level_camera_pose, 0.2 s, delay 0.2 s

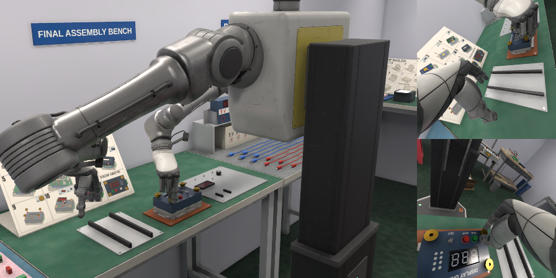R -114 543 1207, 0 100 0, 26 0 -97, 5, tips 16 35 134, 17 65 135, 7 48 68, -11 47 60. L -330 504 1074, 0 100 0, -3 0 -100, 84, tips 11 -1 133, 26 -101 135, 7 -101 135, -11 -43 71. Base. Camera 1418, 0 28 96, 100 0 0
R471636552500600500526500403005t500500500i500500500m500500500r500500500 L417626518500600500497500400084t500500500i500500500m500500500r500500500 B500500500

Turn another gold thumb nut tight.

R471636552500600500573500432008t500498500i500501500m500500501
